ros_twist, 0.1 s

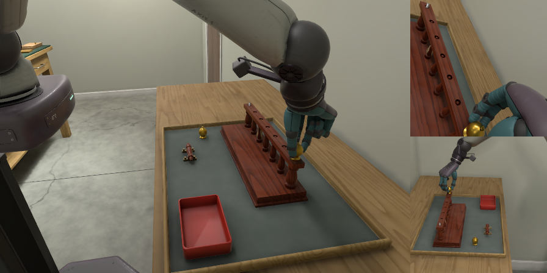R 640 -153 989, -1 0 -100, 74 67 -1, 17, tips 15 31 124, 24 63 125, 5 64 125, -10 43 56, -22 41 51. Base. Camera 393 -568 1265, 13 87 -48, 99 -16 -2

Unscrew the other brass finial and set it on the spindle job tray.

twist: {linear: {x: 0.003, y: -0.005, z: 0.001}, angular: {x: -0.01, y: -0.08, z: 2.09}}
gripper: {position: 0.002}
thumb: {thumb_x: 0.000, thumb_y: 0.000, thumb_z: 0.000}
index: {index_x: 0.000, index_y: 0.000, index_z: 0.000}
middle: {middle_x: 0.000, middle_y: 0.000, middle_z: 0.000}
ring: {ring_x: 0.000, ring_y: 0.000, ring_z: 0.000}
little: {little_x: 0.000, little_y: 0.000, little_z: 0.000}
cmd_vel: {linear: {x: 0.000, y: 0.000}, angular: {z: 0.00}}
